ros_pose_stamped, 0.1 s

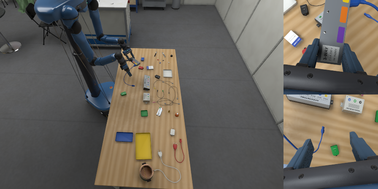R 536 -254 1080, 39 1 -92, 45 -88 18, 80. L 499 16 1029, 57 -35 -74, -68 -71 -18, 49. Base. Camera 860 -1337 2206, -11 59 -80, 98 17 -1
right_pose: {position: {x: 0.5359, y: -0.2540, z: 1.0799}, orientation: {x: 0.949, y: 0.245, z: 0.194, w: 0.044}}
right_gripper: {position: 0.0795}
left_pose: {position: {x: 0.4992, y: 0.0156, z: 1.0290}, orientation: {x: 0.855, y: -0.376, z: 0.355, w: 0.049}}
left_gripper: {position: 0.0495}
base: {forward: 0.0000, left: 0.0000, turn_left: 0.000}

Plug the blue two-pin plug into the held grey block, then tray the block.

right_pose: {position: {x: 0.5349, y: -0.2524, z: 1.0809}, orientation: {x: 0.949, y: 0.245, z: 0.194, w: 0.045}}
left_pose: {position: {x: 0.4978, y: 0.0169, z: 1.0295}, orientation: {x: 0.854, y: -0.375, z: 0.358, w: 0.050}}
left_gripper: {position: 0.0396}
base: {forward: -0.0055, left: -0.0173, turn_left: -0.103}
